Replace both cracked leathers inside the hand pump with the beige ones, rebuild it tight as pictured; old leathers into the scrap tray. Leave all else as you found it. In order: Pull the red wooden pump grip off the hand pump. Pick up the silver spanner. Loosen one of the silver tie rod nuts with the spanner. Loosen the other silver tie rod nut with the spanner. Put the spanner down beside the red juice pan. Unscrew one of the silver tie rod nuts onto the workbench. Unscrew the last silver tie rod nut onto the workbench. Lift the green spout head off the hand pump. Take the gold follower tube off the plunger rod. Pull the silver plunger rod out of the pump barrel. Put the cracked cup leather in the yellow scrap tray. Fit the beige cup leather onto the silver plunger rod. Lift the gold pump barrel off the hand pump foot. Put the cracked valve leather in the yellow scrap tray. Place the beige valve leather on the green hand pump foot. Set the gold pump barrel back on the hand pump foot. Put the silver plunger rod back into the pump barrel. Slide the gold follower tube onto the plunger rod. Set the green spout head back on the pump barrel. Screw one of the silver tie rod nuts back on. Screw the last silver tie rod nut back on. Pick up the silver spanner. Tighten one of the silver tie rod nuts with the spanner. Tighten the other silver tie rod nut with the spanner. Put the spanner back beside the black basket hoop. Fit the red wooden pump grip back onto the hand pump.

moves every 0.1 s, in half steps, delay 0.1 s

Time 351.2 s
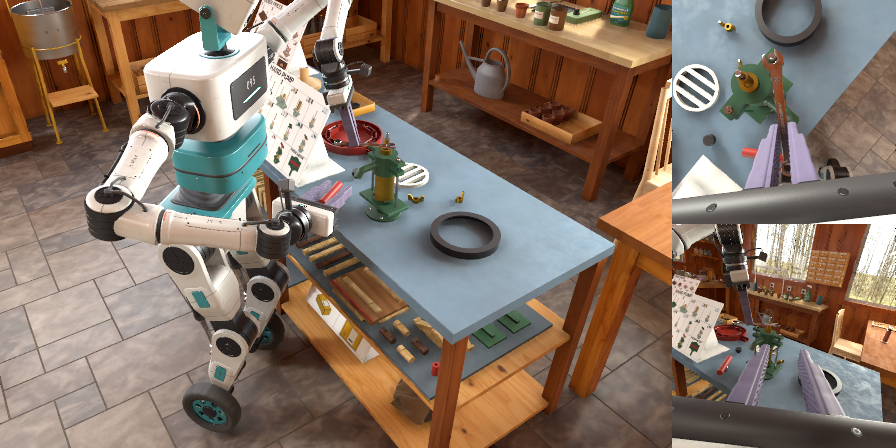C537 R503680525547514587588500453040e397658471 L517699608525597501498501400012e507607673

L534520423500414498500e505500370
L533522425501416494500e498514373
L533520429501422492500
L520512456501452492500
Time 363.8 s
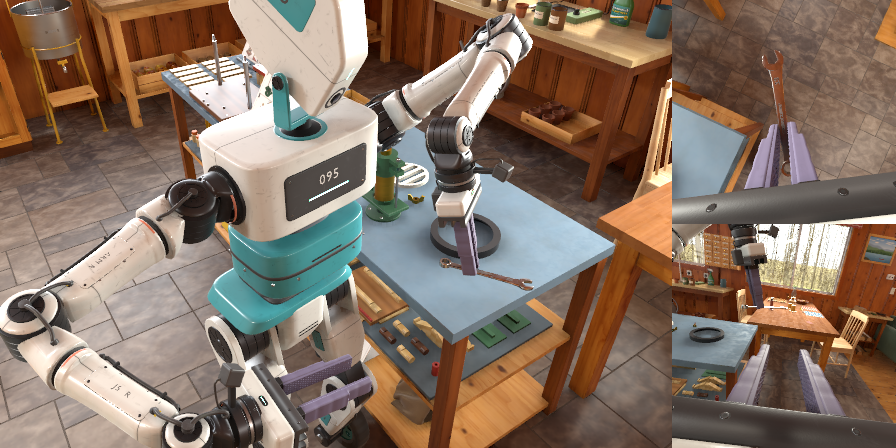C537 R510680394583514554554500416040e392658400 L565683456523596485460495409012e584601531

B514500506
hold
hold
L498498502
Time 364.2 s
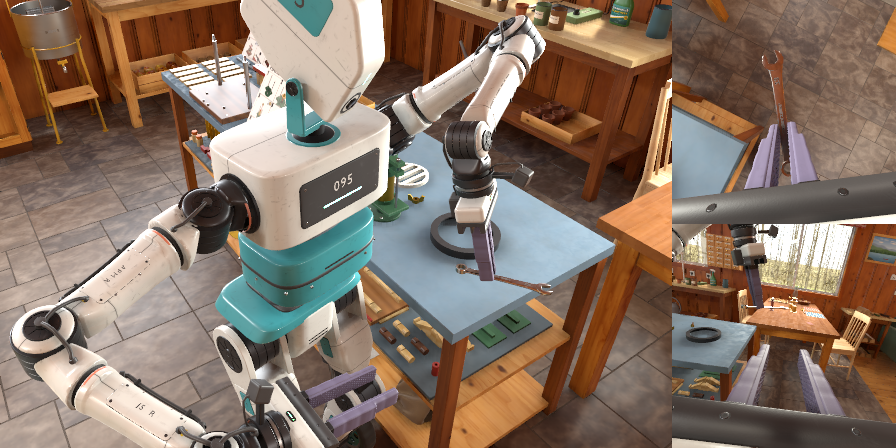C537 R517680390582514555556500417040e399658393 L570683453523596485462495408012e588601528

R498500500
hold
hold
hold
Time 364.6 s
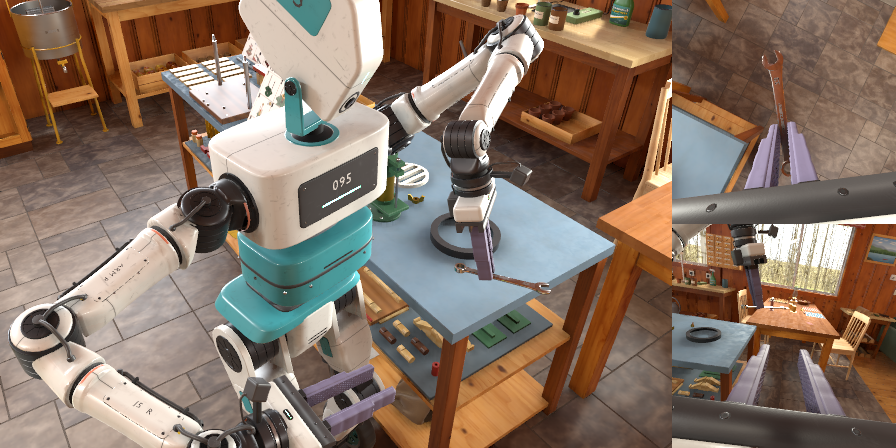C537 R516680391582514555556500417040e398658393 L570683453523596485462495408012e588601528

L523508550500504500500
L544516601500508500500
L552518622500510500500
L553518620502510498500e523564639
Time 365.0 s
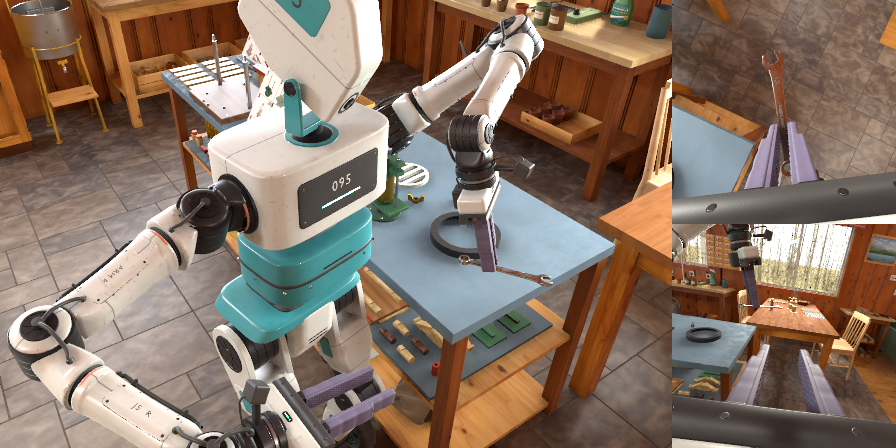C537 R516680391582514555556500417040e398658393 L576685467522596483458494410012e594609549

L551520615504510498500e510582642
L551520617504510496500
L551518615502508496500
L550518609502508498500
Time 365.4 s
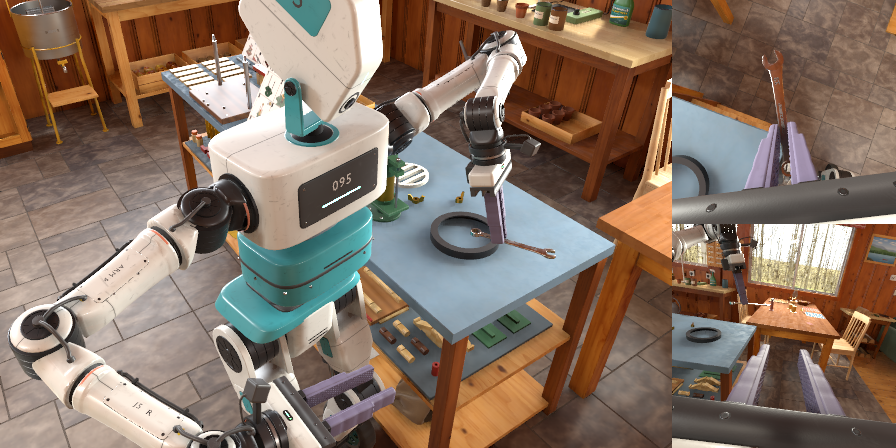C537 R516680391582514555556500417040e398658393 L587690493522596482451495413012e594634580

L550518609504510498500
L551518615504510496500e428650577
L553520620504508496500e407616571
L552520624504508498500e395576564
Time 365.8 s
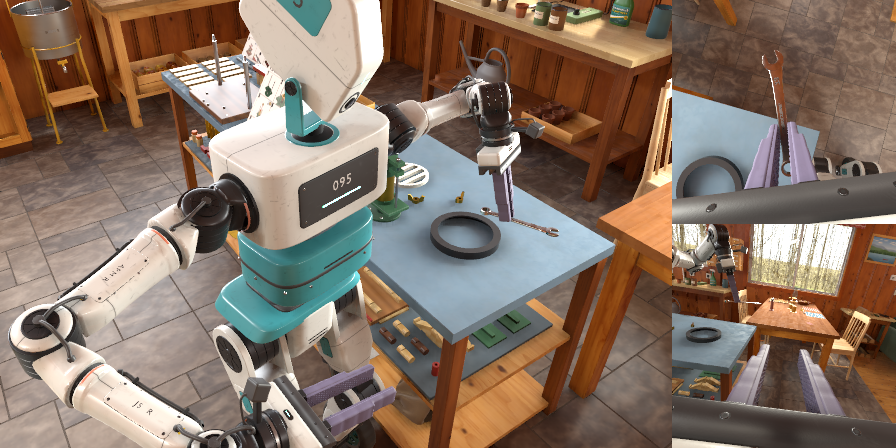C537 R516680391582514555556500417040e398658393 L597694518521596480444495417012e578668599

L552520622504508498500e392542560
L552520622504508496500e394508552
L554518622504510496500e401480549
L554518622504510498500e412460542
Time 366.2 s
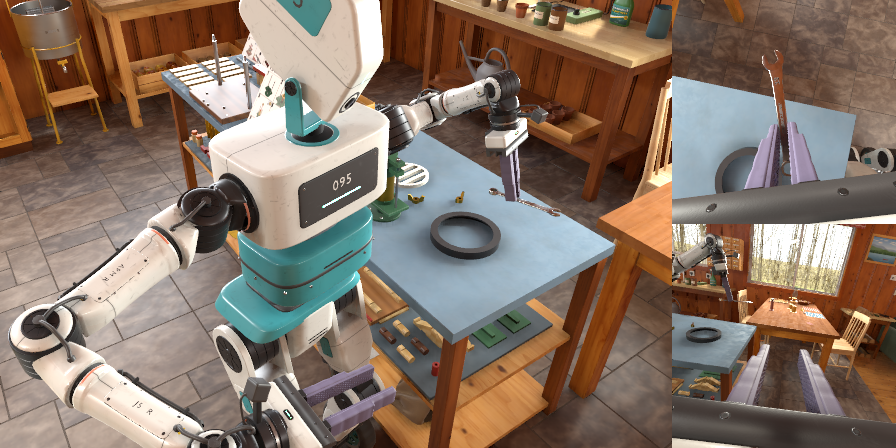C537 R516680391582514555556500417040e398658393 L607698541520596480439496421012e560673608

L555516620502508496500e429458529
L555516620502508496500e450478517
L555518620502510496500e477494506
L553520620502510496500e492500501
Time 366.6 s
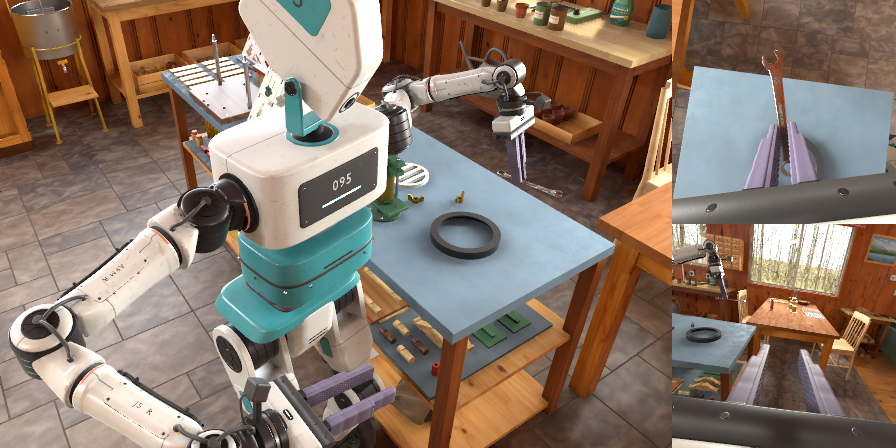C537 R516680391582514555556500417040e398658393 L619703570519596479433497426012e544667615

L549522611502510496500e506500499
L546524601502510498500e516496498
L543528593502510498500e522496496
L540534586502510496500e520496496
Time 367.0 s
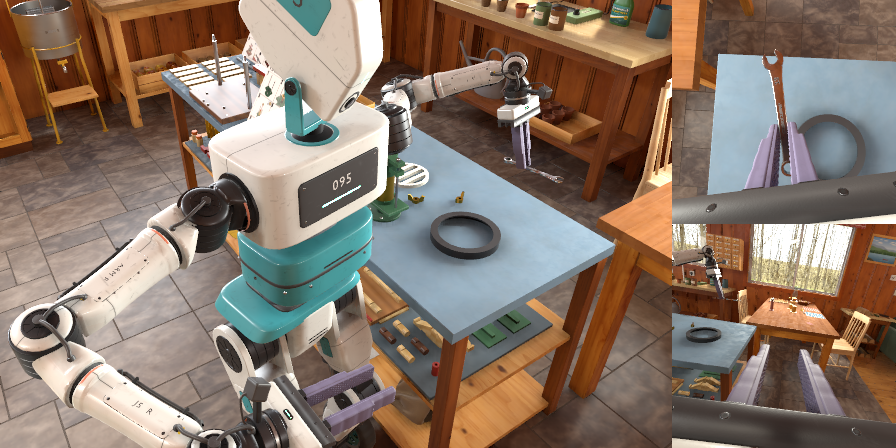C537 R516680391582514555556500417040e398658393 L628707591518596478427498431012e545666614

L535544576502508496500e522496496
L532550567502508496500e525500494
L528556561e527504493
L525562553502502498500e527508491
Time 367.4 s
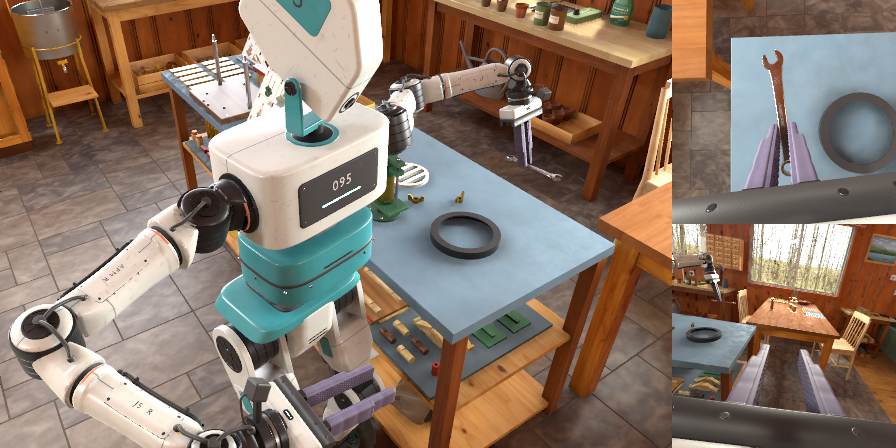C537 R516680391582514555556500417040e398658393 L636717608518595476423499437012e550666613

L522570544e527514489
L518576538e525516488
L515582530e525522486
L512588521
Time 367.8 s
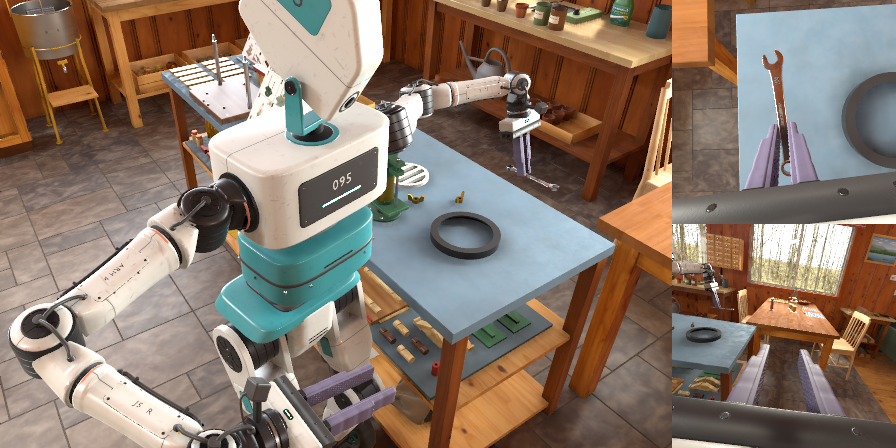C537 R516680391582514555556500417040e398658393 L640735619518596477422500438012e558670610

L509594513
L503594506e520538480
L502562502e512534483
L500522502
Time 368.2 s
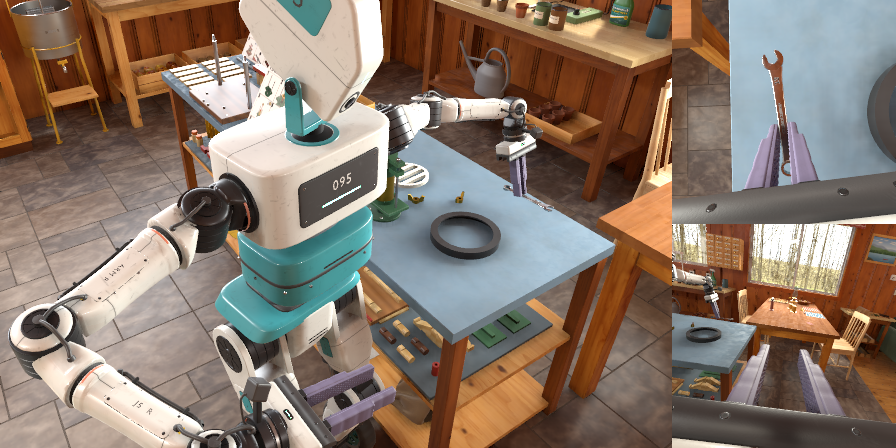C537 R516680391582514555556500417040e398658393 L641755622519596477422500437012e562677606

hold
hold
hold
hold
L500518500500498502500
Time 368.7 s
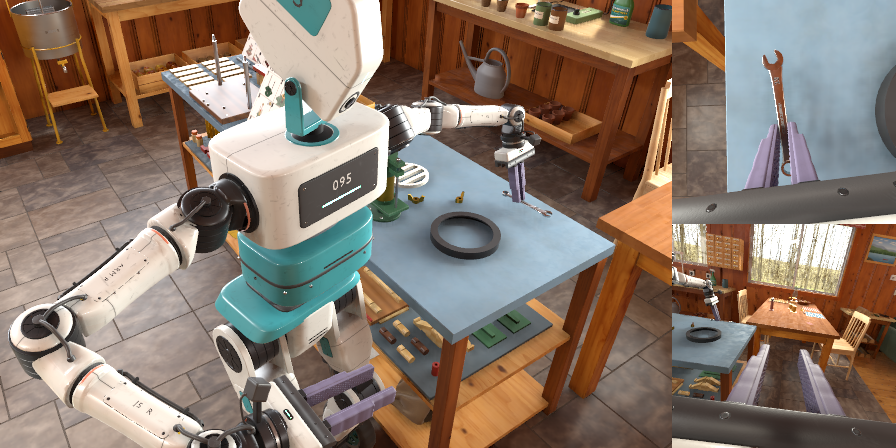C537 R516680391582514555556500417040e398658393 L641756622519596477422501437012e562678606

L502534500500494502500
L504532498
L502518500502500500511
L500508500
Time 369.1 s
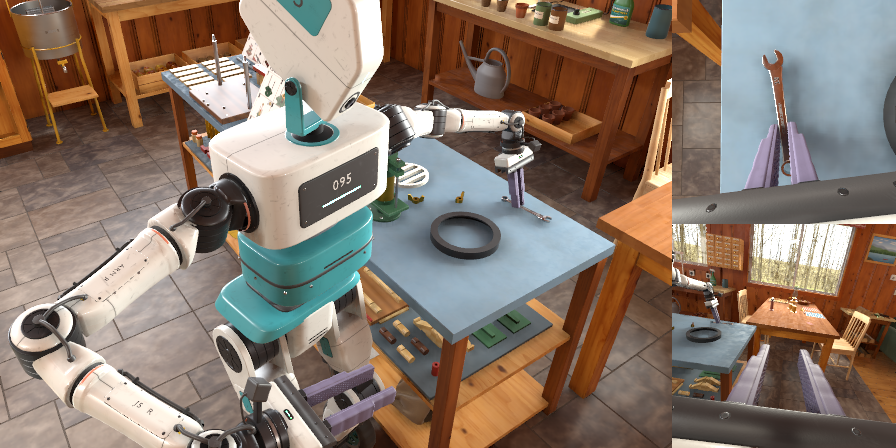C537 R516680391582514555556500417040e398658393 L642762622518596478424500435012e564680604

L500502500500500498500
hold
hold
hold
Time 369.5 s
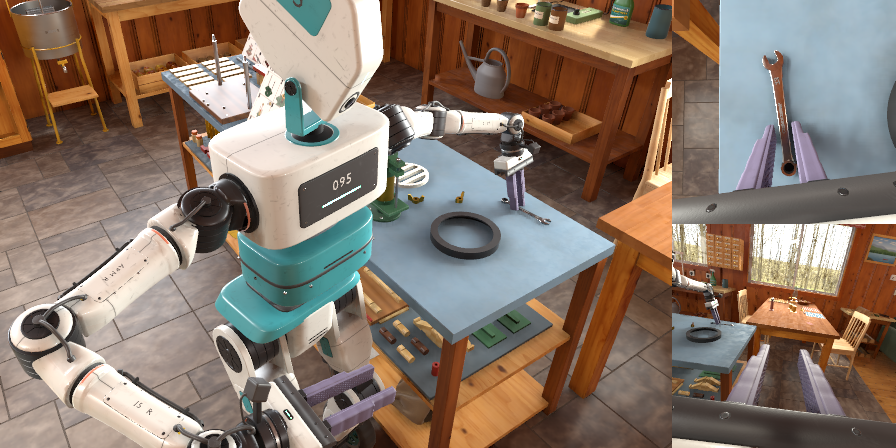C537 R516680391582514555556500417040e398658393 L642763622519596478424501436023e564680604

L500470500
L500440500
L500422498e484474519
L498414498
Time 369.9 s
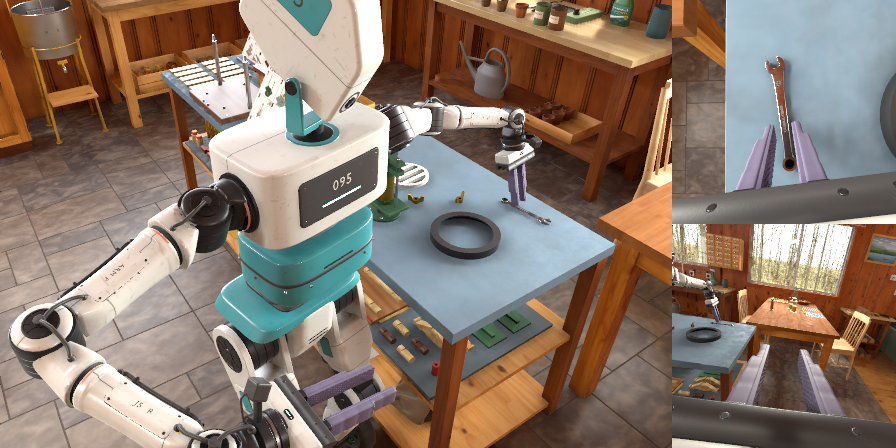C537 R516680391582514555556500417040e398658393 L642756622519596478424501436023e562677606

L498410500
L500416500
L500448500
L500484500
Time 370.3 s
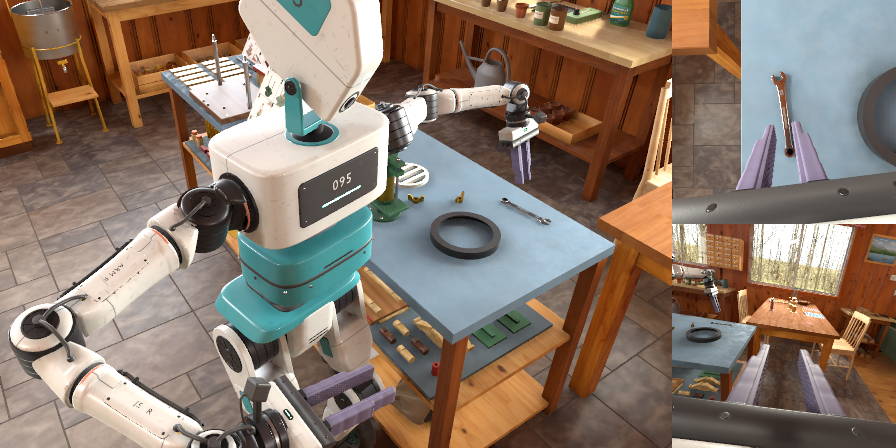C537 R516680391582514555556500417040e398658393 L642735622519596479424501436023e558669610

hold
hold
B499500500
B495500498
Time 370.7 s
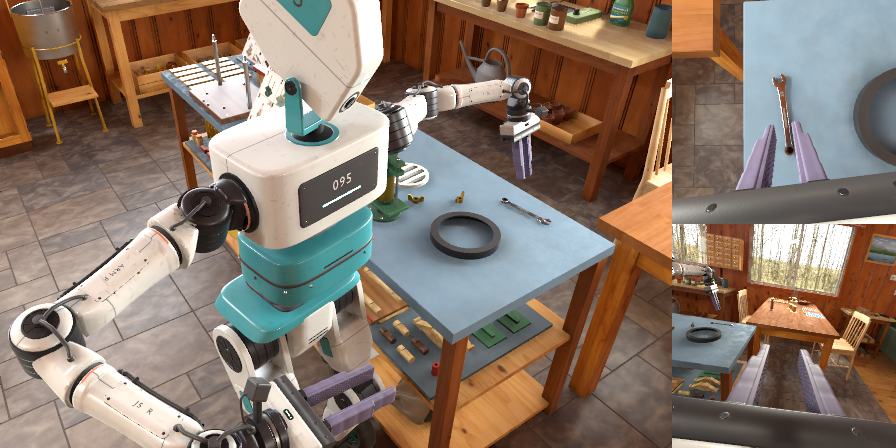C537 R516680391582514555556500417040e398658394 L642735622519596478424500436023e559669610

B488500495
B480500491
B471500487
B463501483
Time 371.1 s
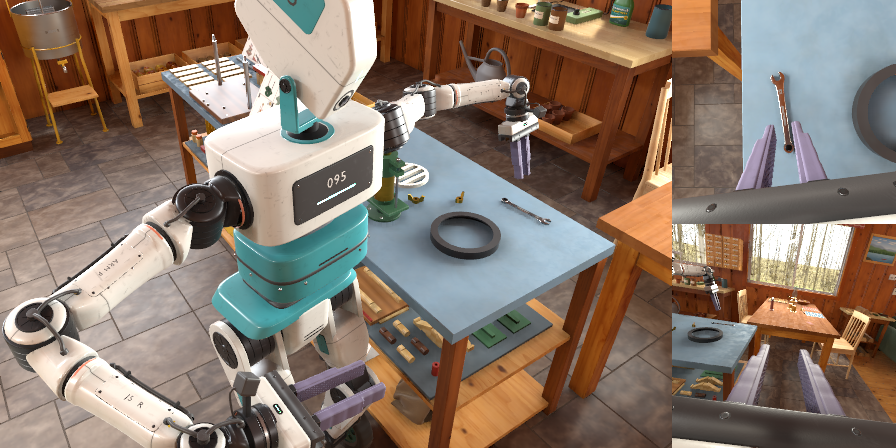C537 R510680395583514554554500416040e390658402 L640735623518596478422500437023e556669614

B456501480
B450501478
L500500498 B445501476
B440501474
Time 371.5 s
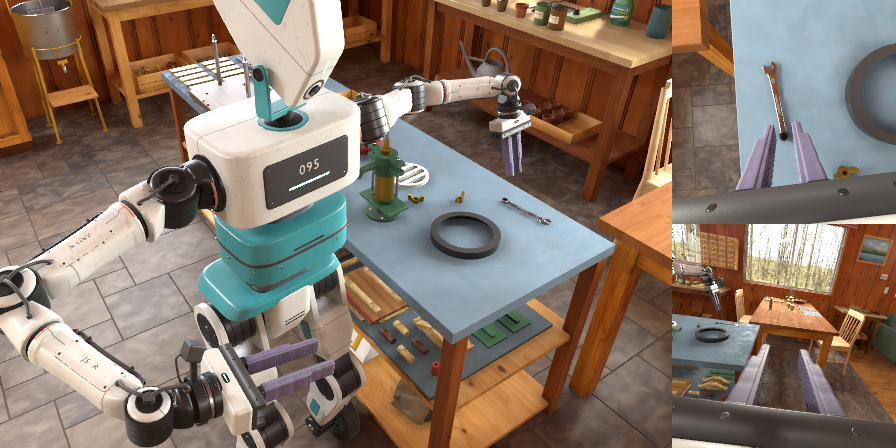C537 R492680406586514549549500413040e374658418 L634735627517596477419500441023e550669622

R498500500 B436502472
B434502470
B432502469
B432502469
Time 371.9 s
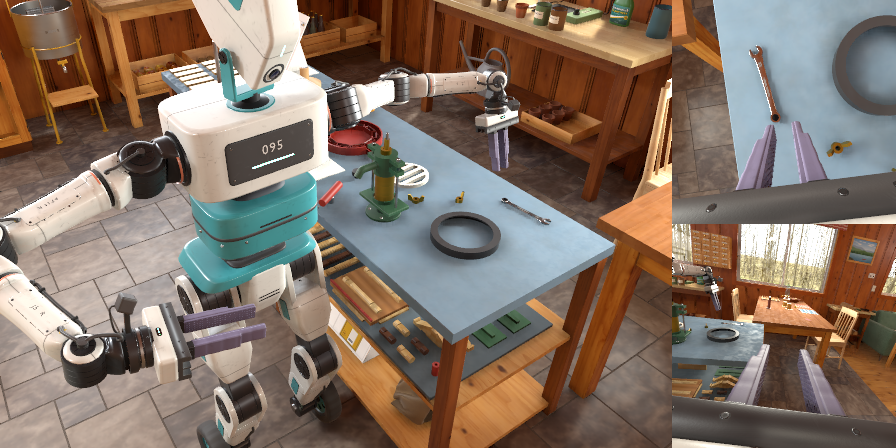C537 R464680427590514541542500409040e348658448 L626735634515596476414500449023e542669636

B432502470
B434502471
B437502472
B440501473
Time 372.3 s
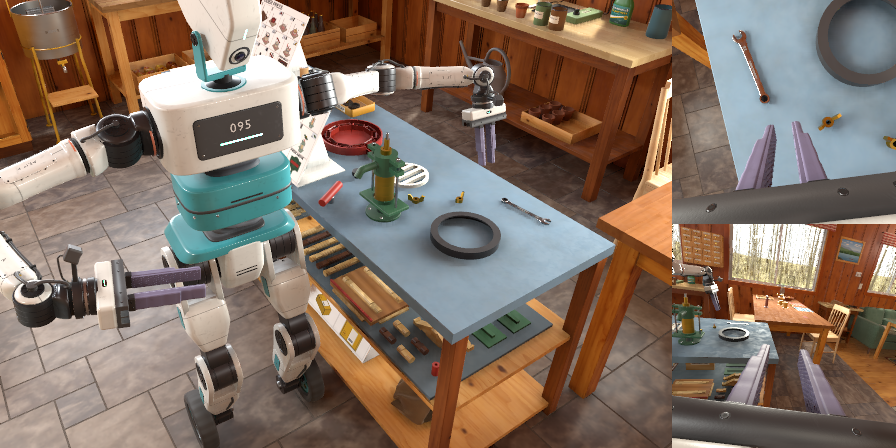C537 R434680455594514531532500405040e319658493 L616735644513596474409501458023e532669657

R502500500 B444501475
B450501478
B457501481
B464501484
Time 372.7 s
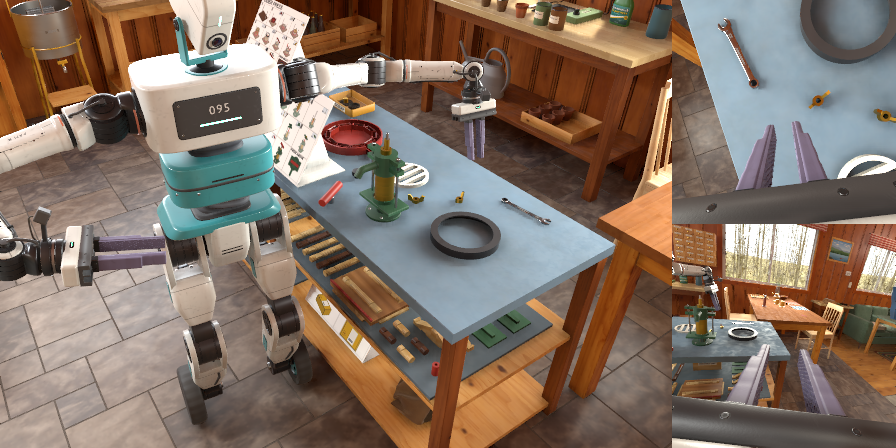C537 R414680476596514524525500403040e303658521 L610735652511596473406501465023e528669670

L500500500 B471500487
B479500490
B488500494
B496500499
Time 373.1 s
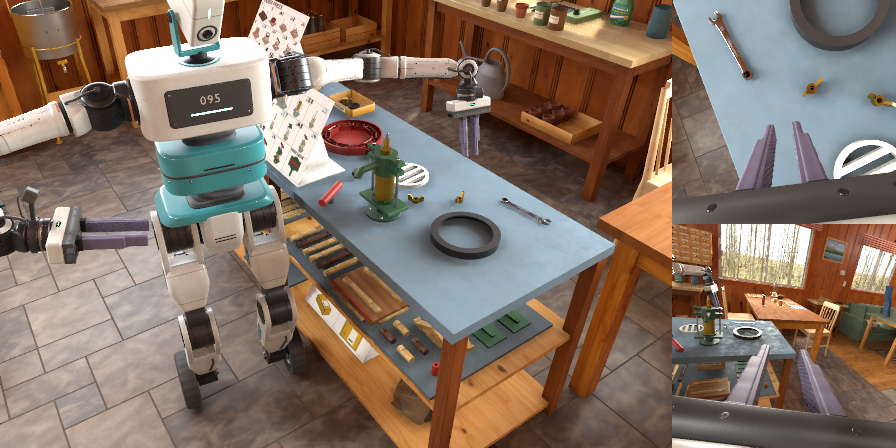C537 R405680487597514521521499402040e297658534 L607735656510596473405501468023e526669675

B500500506
B500500516
B500500526
R502500502 L500500504 B500500536
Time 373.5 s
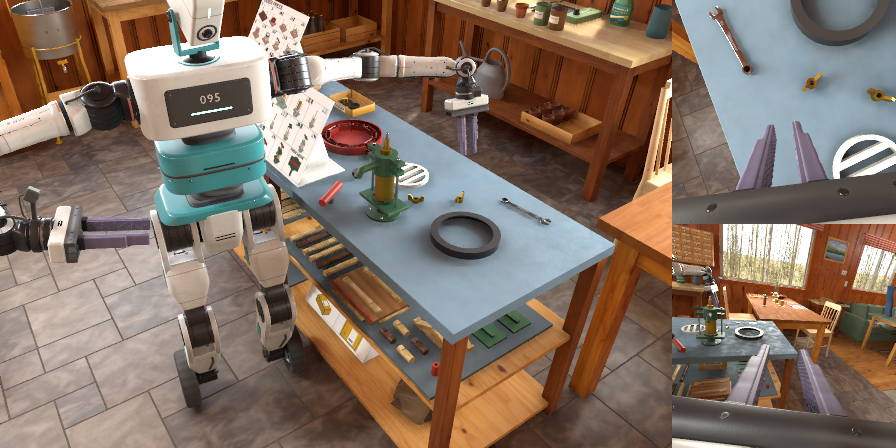C537 R409680487596514524524500403040e300658528 L606735662510596473406501465023e523669680

R504500498 L500500504 B499500545
B499500554
B500500561
L500502502 B500500566
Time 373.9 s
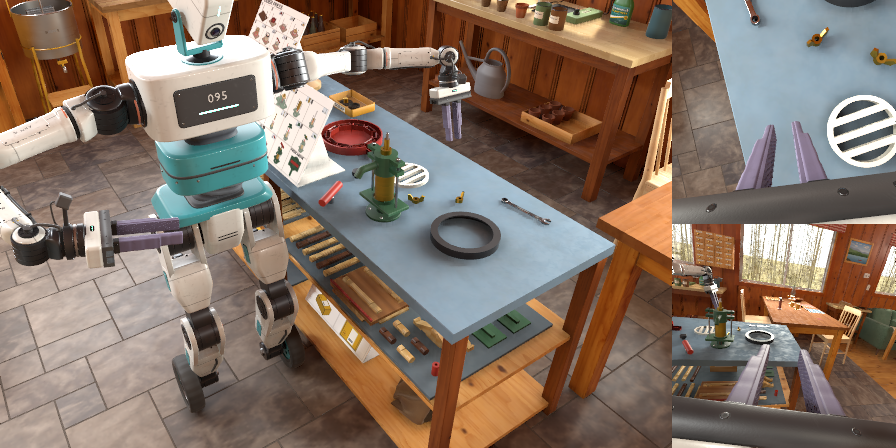C537 R428680488591514538539500408040e315658511 L596735691514596475412500452023e510669697

B500500571
R500500502 B500500575
B500500577
L500500500 B500500577
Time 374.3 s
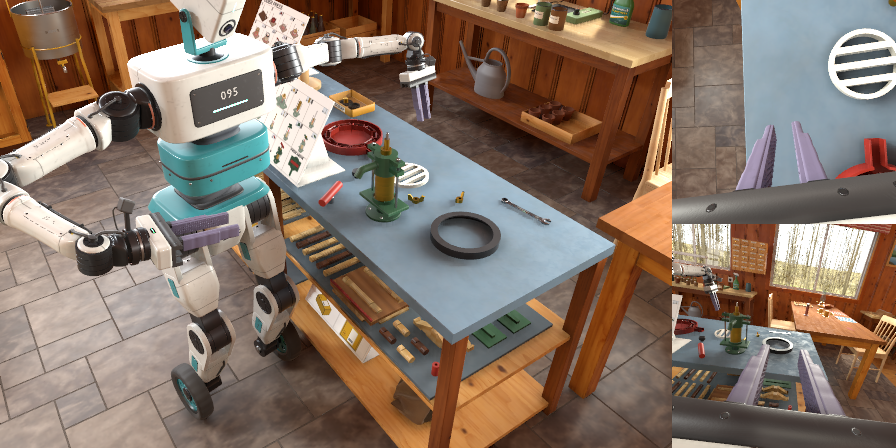C537 R452680493582514555556500417040e333658496 L577735725519596478423500436023e494669712

B500500576
R500500500 B500500574
R500500500500500500500 B500500571
B500500566
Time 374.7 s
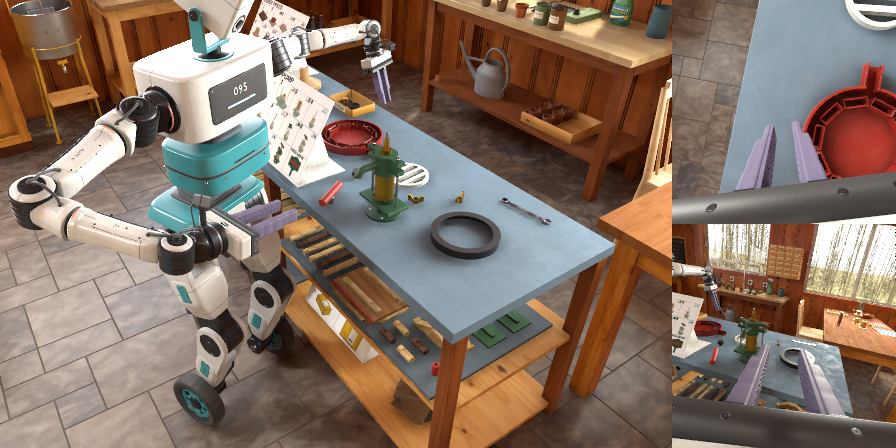C537 R481680508565514575576500435040e370658478 L541735764524596484443500418023e461669731

B500500559
B500500552
B500500544
R500500498 L502500498 B500500534
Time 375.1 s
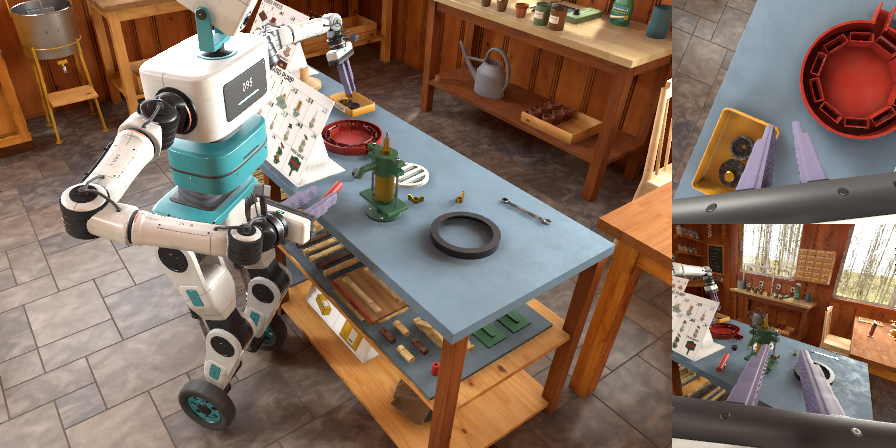C537 R498680521550514585586500449040e392658473 L511735784527596488458500409023e440669738

B500500524
R498500498 B500500514
L502500498
hold
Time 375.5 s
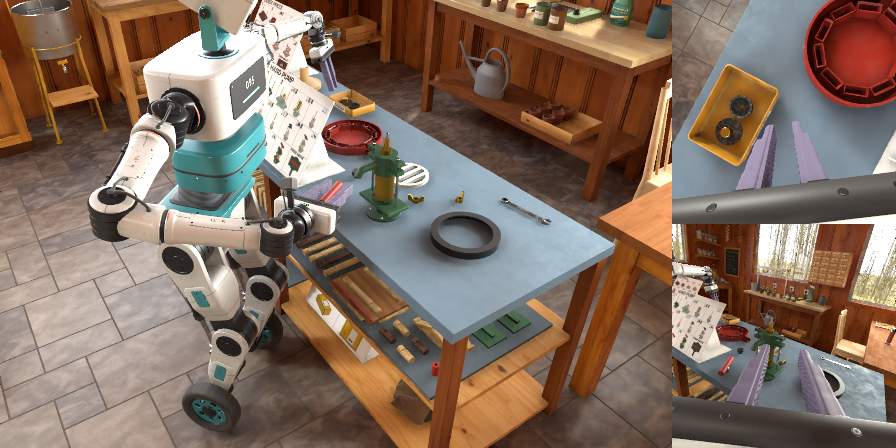C537 R503680527545514588589500455040e399658472 L501735790527596490464500407023e434669739

hold
hold
L510478457504514500537
L521456412508526501500
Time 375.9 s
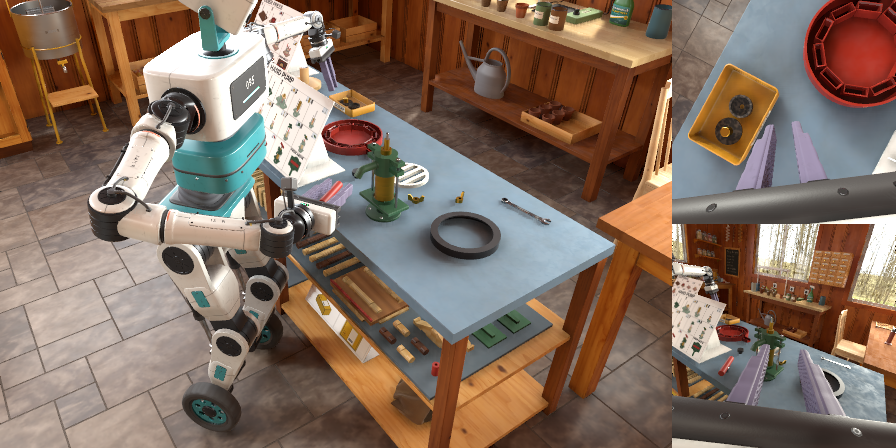C537 R503680527545514588589500454040e399658472 L501735788527596490463501407023e431669738

L523444392510530503500e455496492
L525444388510534503500e474496495
L527444386510536503500e486490499
L525444386508534503500e498488502
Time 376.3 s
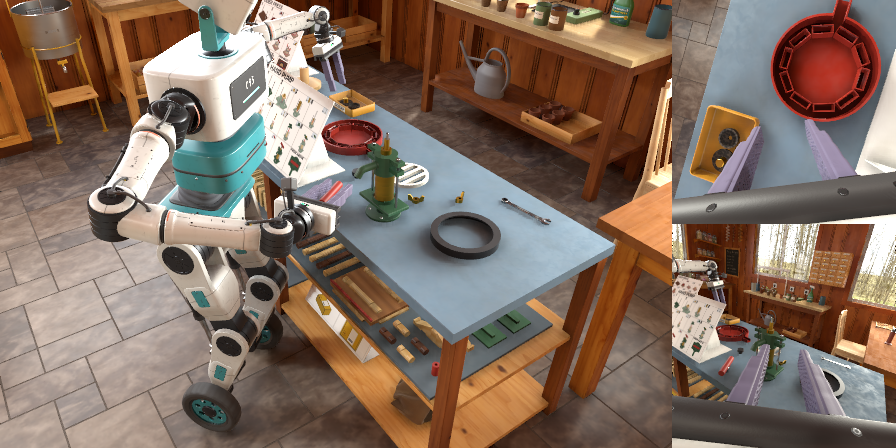C537 R503680527545514588589500454040e399658472 L507723765523597493441508419060e424667737

L525444386506534505500e512488505
L525444384506536505500e527486509
L521446384506536505500e537486510
L515448383508534505500e543484510
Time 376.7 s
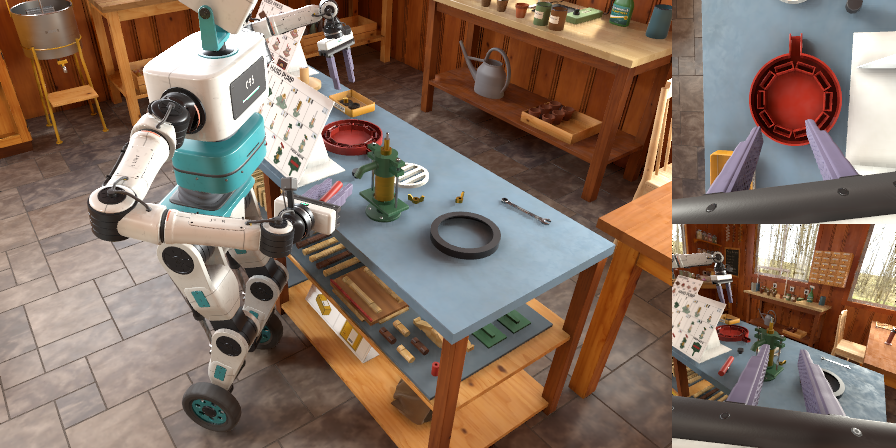C537 R503680527545514588589500455040e399658472 L512710739519598494422511438060e429664739

L511448383506534503500e545476510
L507452384506536505500e549466511
L499456381506536505500e564468506
L494460381506538505500e572476503
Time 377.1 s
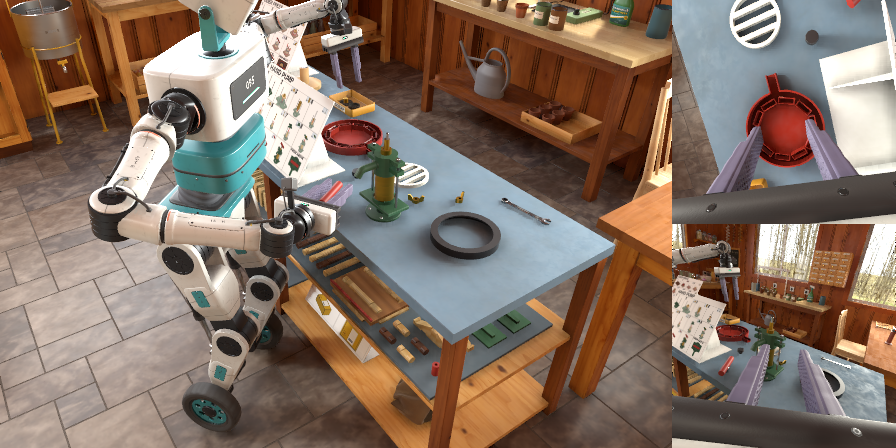C537 R503680527545514588589500455040e399658472 L515699714514599496408512462060e440658741

L488462380503538506500e585482498
L482464378503538506500
L478468377503538506500
L472472379503538506500
